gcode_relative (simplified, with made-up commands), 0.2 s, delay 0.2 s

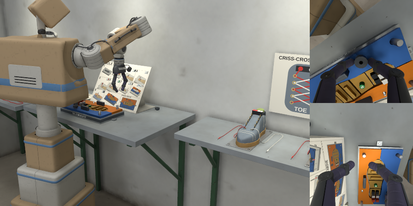R 349 -240 162, 0 0 -100, -96 29 0, 30, tips 0 -23 146, 0 24 146. L 264 12 62, 1 0 -100, 71 71 1, 28, tips 0 22 146, 0 -23 147. Base. Camera -1235 -1091 593, 89 36 -28, 37 -93 0

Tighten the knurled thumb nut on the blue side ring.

T2 G91 G1 X-0.2 Y0.5 Z-0.5 A0.0 B0.1 C-16.3 S8.3
T2 M100 (thumb) 0.0 -3.3 -1.6
T2 M100 (index) 0.0 4.7 -2.4
